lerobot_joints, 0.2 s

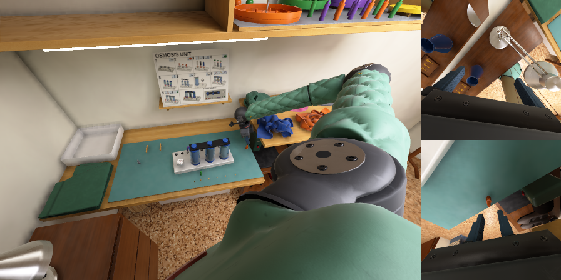R joints 58 86 -96 102 -107 72 -14, 469 -719 92, -26 -19 -95, 58 -81 0, 30. L joints 26 105 -20 134 104 -85 37, 470 494 514, 0 0 -100, 0 -100 0, 110. Torso joints 919. Base. Head -43 46. Camera 116 -56 839, 50 -47 -73, -68 -73 0
{"right_j1.pos": 58.4, "right_j2.pos": 86.4, "right_j3.pos": -95.6, "right_j4.pos": 102.2, "right_j5.pos": -106.8, "right_j6.pos": 72.4, "right_j7.pos": -13.6, "right_grip.pos": 27, "left_j1.pos": 25.7, "left_j2.pos": 105.1, "left_j3.pos": -20.5, "left_j4.pos": 133.9, "left_j5.pos": 104.0, "left_j6.pos": -84.7, "left_j7.pos": 37.4, "left_grip.pos": 100, "t1.pos": 919.5, "forward.pos": 0.0, "left.pos": 0.0, "turn_left.pos": 0.0, "pan.pos": -42.8, "tilt.pos": 46.3}

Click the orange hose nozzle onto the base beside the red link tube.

{"right_j1.pos": 57.1, "right_j2.pos": 85.3, "right_j3.pos": -96.1, "right_j4.pos": 101.1, "right_j5.pos": -107.3, "right_j6.pos": 70.7, "right_j7.pos": -13.1, "right_grip.pos": 27, "left_j1.pos": 25.6, "left_j2.pos": 105.1, "left_j3.pos": -20.4, "left_j4.pos": 133.8, "left_j5.pos": 104.0, "left_j6.pos": -84.7, "left_j7.pos": 37.5, "left_grip.pos": 100, "t1.pos": 919.4, "forward.pos": 0.0, "left.pos": 0.0, "turn_left.pos": 0.0, "pan.pos": -42.7, "tilt.pos": 46.3}
